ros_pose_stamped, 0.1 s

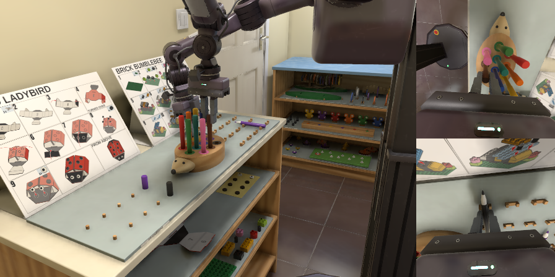R 537 -199 27, -22 4 -97, -21 -98 1, 13. L 414 -14 146, 0 -1 -100, 98 -20 0, 15. Base. Camera 108 921 468, 30 -88 -36, -95 -30 -3
right_pose: {position: {x: 0.5370, y: -0.1990, z: 0.0275}, orientation: {x: -0.988, y: 0.103, z: 0.112, w: 0.008}}
right_gripper: {position: 0.0134}
left_pose: {position: {x: 0.4136, y: -0.0141, z: 0.1459}, orientation: {x: 0.773, y: 0.634, z: 0.000, w: 0.003}}
left_gripper: {position: 0.0149}
base: {forward: 0.0000, left: 0.0000, turn_left: 0.000}

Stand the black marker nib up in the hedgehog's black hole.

right_pose: {position: {x: 0.5371, y: -0.1984, z: 0.0269}, orientation: {x: -0.988, y: 0.103, z: 0.112, w: 0.008}}
right_gripper: {position: 0.0000}
left_pose: {position: {x: 0.4125, y: -0.0116, z: 0.1324}, orientation: {x: 0.773, y: 0.634, z: -0.001, w: 0.001}}
left_gripper: {position: 0.0000}
